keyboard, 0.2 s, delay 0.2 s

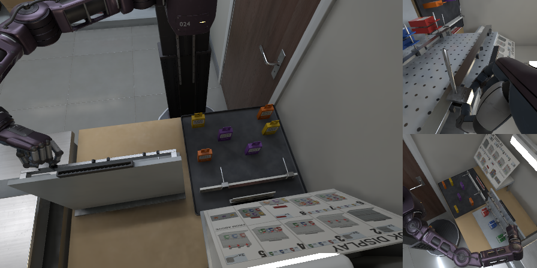R -353 538 182, 11 76 -64, 99 -1 16, 11, tips 13 23 91, 14 55 92, 5 38 52, -9 36 47, -19 35 43. Base. Camera 1768, 3 89 46, 100 -4 0

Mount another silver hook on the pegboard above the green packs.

> f2 x11
